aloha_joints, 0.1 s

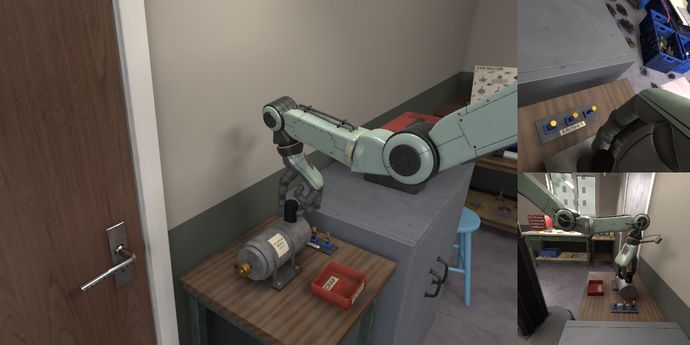R joints -11 44 52 -12 -110 136, 710 83 155, 20 27 -94, -58 -74 -33, 30, tips 23 29 149, 31 78 150, 7 78 149, -13 50 69. Torso joints 812. Camera -16 660 673, 77 -49 -41, -54 -84 1
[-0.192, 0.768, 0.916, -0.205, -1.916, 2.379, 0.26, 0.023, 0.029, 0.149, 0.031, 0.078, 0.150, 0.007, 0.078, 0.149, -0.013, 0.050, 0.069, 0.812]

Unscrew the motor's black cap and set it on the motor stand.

[-0.195, 0.732, 0.984, -0.252, -1.887, 2.136, 0.13, 0.020, 0.059, 0.139, 0.028, 0.060, 0.144, 0.007, 0.064, 0.144, -0.013, 0.052, 0.068, 0.812]
